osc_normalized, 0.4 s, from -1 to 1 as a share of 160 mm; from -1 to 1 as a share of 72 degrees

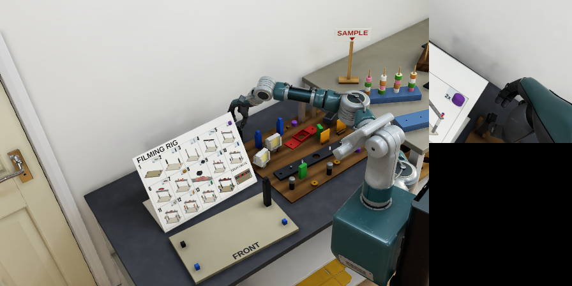R 750 -230 937, 7 20 -98, 99 -13 4, 36, tips 15 21 124, 23 72 125, 6 73 125, -10 40 66, -21 39 60. Base. Camera -286 852 2085, 57 -52 -64, -73 -67 -11

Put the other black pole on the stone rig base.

[0.000, -0.006, -0.038, 0.001, 0.001, -0.014, 0.26, -0.001, 0.006, 0.000, 0.000, 0.000, 0.000, 0.000, 0.000, 0.000, 0.000, 0.000, 0.000, 0.000, 0.000, 0.000, 0.000, 0.000, 0.000]
